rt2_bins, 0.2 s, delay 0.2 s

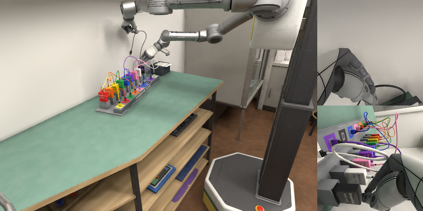R 831 -102 945, 72 20 -66, -17 98 11, 0, tips 17 43 134, 18 58 136, 7 49 68, -11 47 60. L 840 -75 1156, -15 -56 -81, -96 26 0, 0, tips 19 -46 123, 20 -57 125, 7 -48 67, -11 -47 60. Base. Camera 59 1103 1373, 42 -77 -48, -89 -45 -4

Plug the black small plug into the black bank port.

0 128 127 127 129 131 132 254 128 128 128 128 128 128 128 128 128 128 128 128 128 128 128 128 128 128 254 128 128 128 128 128 128 128 128 128 128 128 128 128 128 128
